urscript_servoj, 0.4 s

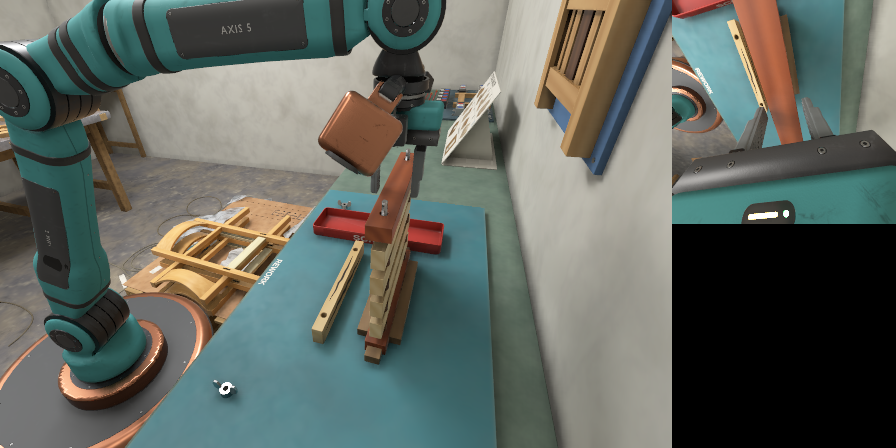R joints -11 16 71 0 93 99, 799 148 1045, 0 0 -100, 100 4 0, 49. Camera 889 -302 1270, -33 78 -54, 93 36 -4
servoj([-0.1976, 0.2732, 1.2462, 0.0000, 1.6182, 1.7283])
rq_move(141)

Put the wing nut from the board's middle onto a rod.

servoj([-0.1575, 0.1689, 1.3343, -0.0012, 1.6358, 1.3307])
